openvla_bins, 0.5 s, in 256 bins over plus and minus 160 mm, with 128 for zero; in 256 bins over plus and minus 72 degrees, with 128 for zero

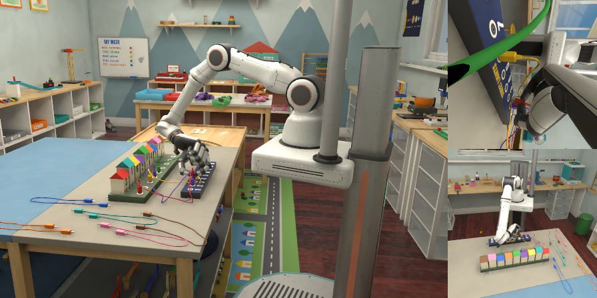R -121 104 1493, -4 77 -63, 98 -8 -17, 0, tips 25 51 155, 26 80 157, 9 64 89, -15 62 79, -31 60 72. Base. Camera 1338, 2 -96 -28

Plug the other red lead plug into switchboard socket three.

129 130 132 128 128 128 0 128 128 128 128 128 128 128 128 128 128 128 128 128 128 128 128 128 128
